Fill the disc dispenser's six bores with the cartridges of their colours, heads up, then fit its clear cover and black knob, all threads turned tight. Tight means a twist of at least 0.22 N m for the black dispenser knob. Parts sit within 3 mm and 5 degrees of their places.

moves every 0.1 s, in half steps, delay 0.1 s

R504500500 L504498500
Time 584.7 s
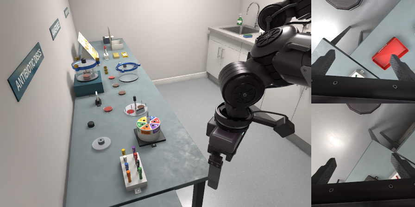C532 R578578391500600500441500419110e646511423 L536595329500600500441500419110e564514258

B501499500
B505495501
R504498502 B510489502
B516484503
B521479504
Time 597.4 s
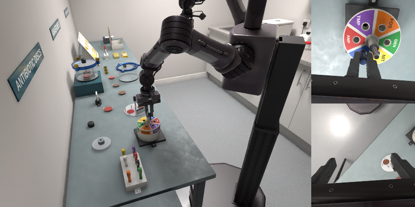C532 R537578526500600500454500411110e600511568 L486648458501600501405501470013e515535404

L504506497
hold
hold
hold
L504504497500500500510
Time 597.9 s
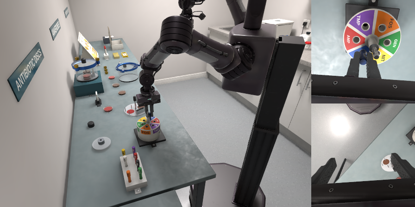C532 R537578526500600500454500411110e600511568 L486648458501600501405501470012e515535403

L504504497500500500509
hold
hold
L503504499
hold
L504492502
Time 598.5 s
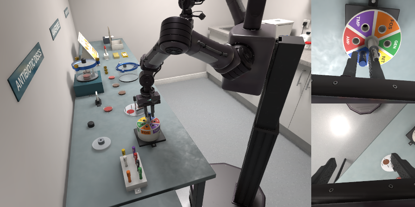C532 R537578526500600500454500411110e600511568 L486649458501600501405501470021e515535403

L506466501
L504434500
L502412496
L499408488
L492440451
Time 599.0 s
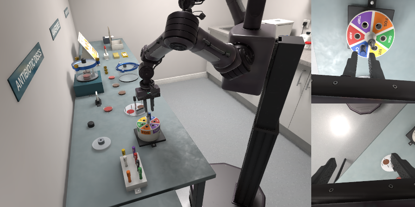C532 R537578526500600500454500411110e600511568 L486636458500600501405501470021e520530400

L484480412497500501500
L480508394
L481518392
L481524395
L482526398
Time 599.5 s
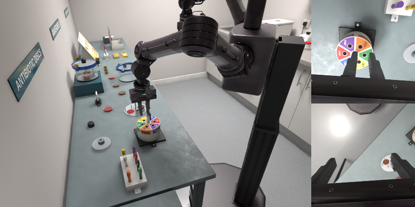C532 R537578526500600500454500411110e600511568 L481631435500600501405501470021e530533385

L482526398
L480528397
L480534397e513514484
L483540405
L489554435
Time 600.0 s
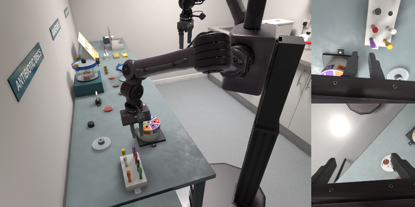C532 R537578526500600500454500411110e600511569 L475640407501600501405501470021e536541375

L497566467
L502562488
L503544499
L504522502
hold
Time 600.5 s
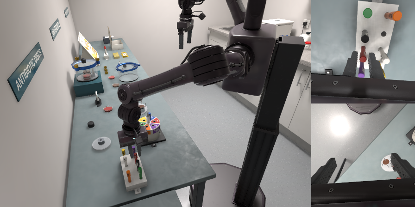C532 R537578526500600500454500411110e600511569 L473655397501600500405501470021e534548373

hold
hold
hold
hold
L502498501500500500479
hold
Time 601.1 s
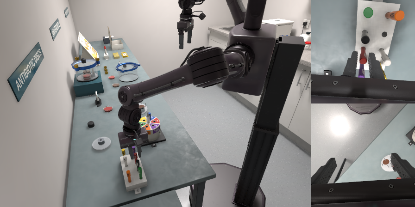C532 R537578526500600500454500411110e600511569 L473656397500600500405500470021e533549373

L504498500
hold
hold
hold
L504480500
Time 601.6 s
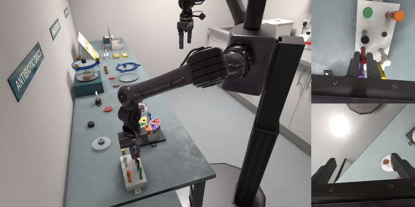C532 R537578526500600500454500411110e600511569 L473656397500600500405500470013e533549373

L504450500
L505426503
L509416509
L513420523e514458512
L516430542500500500500
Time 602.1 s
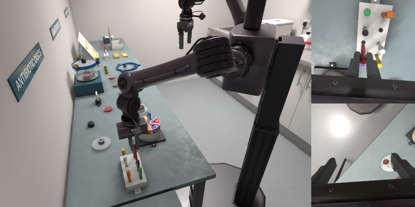C532 R537578526500600500454500411110e600511569 L473645397500600500405500470012e538541374

L522444561
L529458577
L534472589
L538486599
L537496604
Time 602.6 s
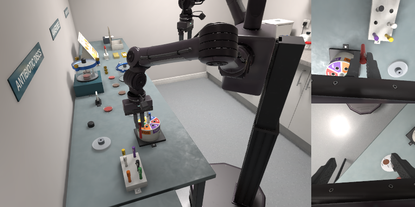C532 R537578526500600500454500411110e600511569 L479628416500600500405500470012e539535376

L537504604e462482541
L535510600
L534514593
L530514580
L523512562
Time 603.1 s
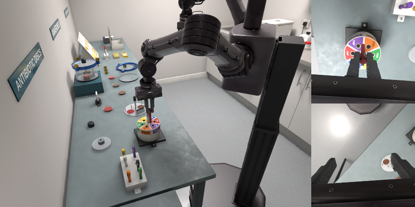C532 R537578526500600500454500411110e600511568 L489630443500600499405500470012e529531387

L516510542
hold
L503498504
hold
hold
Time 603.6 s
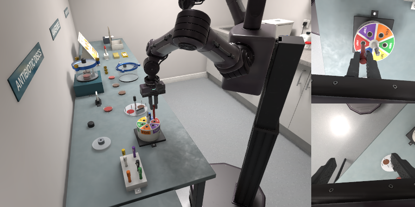C532 R537578526500600500454500411110e600511568 L492632453500600500405500470012e525530393

L503508499
L504518500499500502500
L504526502
L502530501
L503536499
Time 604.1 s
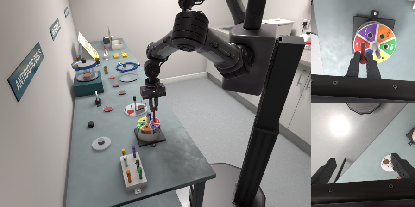C532 R537578526500600500454500411110e600511568 L492635453500600500405500470012e523531394

L503540499
L503548499
L504552497
L504546497
L504534497
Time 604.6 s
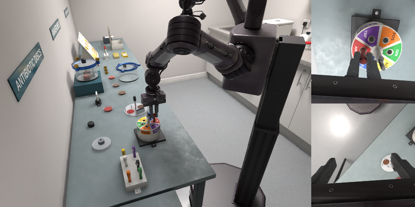C532 R538578526500600500454500411110e600511568 L492646453499600500405499470012e519534397

L504516497
L504506497
hold
L504504497
hold
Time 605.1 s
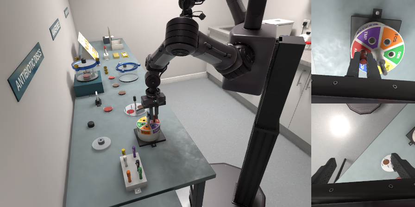C532 R537578526500600500454500411110e600511568 L492648453499600500405499470012e518535397

hold
L504504497500500500510
L504504497500500500509
hold
hold
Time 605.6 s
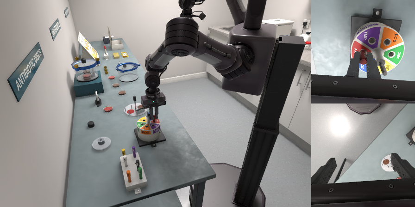C532 R537578526500600500454500411110e600511568 L492648453499600500405499470018e518535397

hold
hold
L504480502
L504450502
L503428499
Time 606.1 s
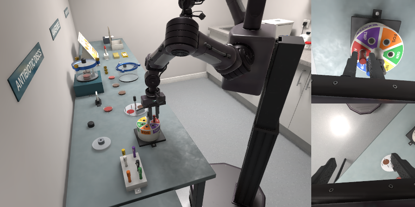C532 R537578526500600500454500411110e600511568 L492646453499600500405500470021e519535397

L501418494
L493424483
L480440469
L469460452
L461476438
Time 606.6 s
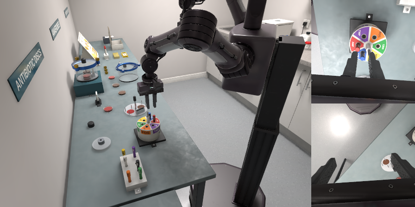C532 R537578526500600500454500411110e600511568 L489628449499600500405499470021e528529390

L456494426
L450508419
L448520415
L448530415
L449540418
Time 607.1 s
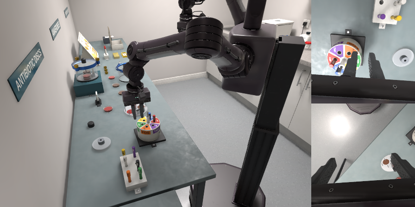C532 R537578526500600500454500411110e600511568 L475628428500600501405500470021e531533383

L451548422
L456554429
L464558440
L474558455
L483556473
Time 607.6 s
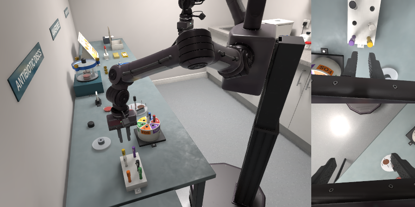C532 R537578526500600500454500411110e600511569 L461644406500600500405500470021e527540383

L491552486
L500546496
L504532502
hold
hold
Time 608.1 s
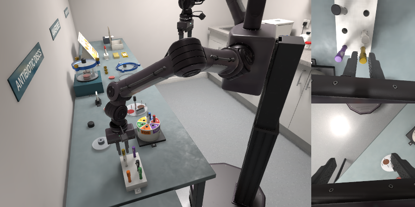C532 R537578526500600500454500411110e600511569 L459656403500600500405500470021e522546385

hold
L504498500
L503498499498500499479
hold
hold
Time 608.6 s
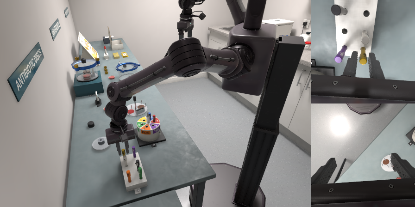C532 R537578526500600500454500411110e600511569 L459656403500600499405500470021e521546385

hold
hold
hold
L504492502
L504466502
L504436502
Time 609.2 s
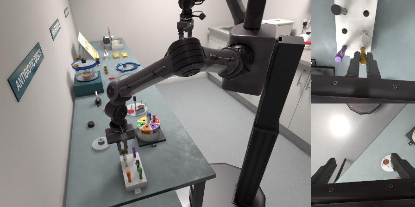C532 R537578526500600500454500411110e600511569 L459656403500600499405500470012e521546385

L506420506
L511420517e516462508
L524440549e509466514
L533460583
L538476599
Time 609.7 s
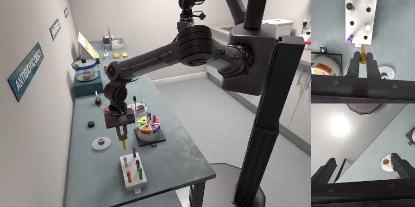C532 R537578526500600500454500411110e600511569 L460639406500600500405499470012e527537385

L540484603
L540488603
L540490603
L540492603
L539492600
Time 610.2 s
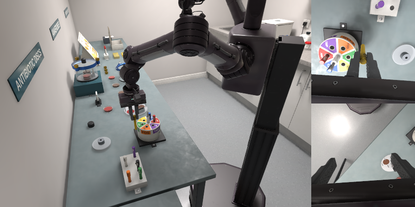C532 R537578526500600500454500411110e600511569 L471633437500600499405499470012e524533392

L534494581
L523494558
L513496530
L507498508
hold
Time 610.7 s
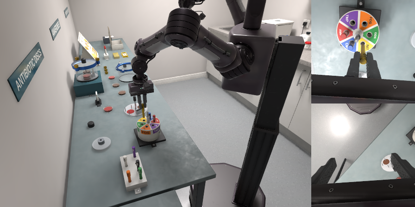C532 R537578526500600500454500411110e600511568 L478632456500600499405500470012e519530401

hold
hold
L502498501
L502502501
L503512499
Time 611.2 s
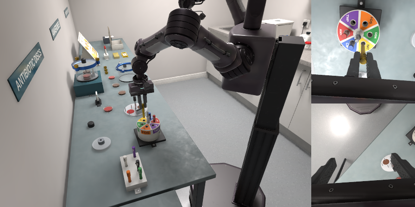C532 R537578526500600500454500411110e600511568 L478632456500600500405500470012e519530401

L501522498
L503528499502500501500
L502532501
L504538502
L504546500
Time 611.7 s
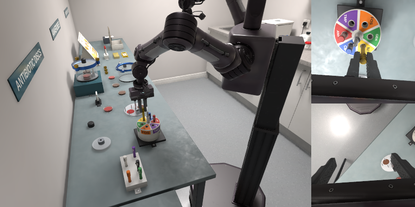C532 R537578526500600500454500411110e600511568 L478639455500600500405500470012e517532401

L503552499
L503548499
L503540499
hold
L504510497
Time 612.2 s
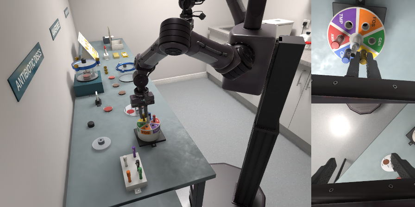C532 R537578526500600500454500411110e600511568 L478648456500600500405500470013e514536404

L504504497
hold
hold
hold
hold
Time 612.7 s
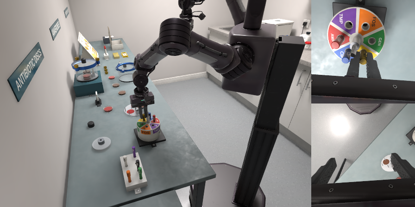C532 R537578526500600500454500411110e600511568 L478648456500600500405500470012e514536403

L503504499498500499510
L503504499498500499509
hold
hold
hold
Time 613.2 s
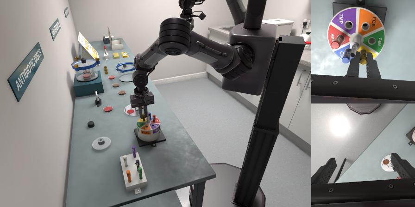C532 R537578526500600500454500411110e600511568 L478648456500600500405500470012e514536404

hold
L504478500
L504448500
L504428497
L503420490
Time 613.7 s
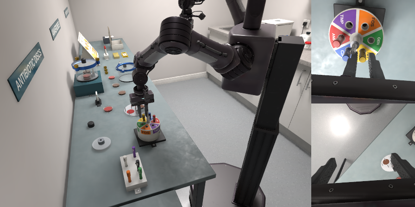C532 R537578526500600500454500411110e600511568 L478644455500600500405500470021e515534403

L500428475
L495446454
L490470434
L488494416
L486512407
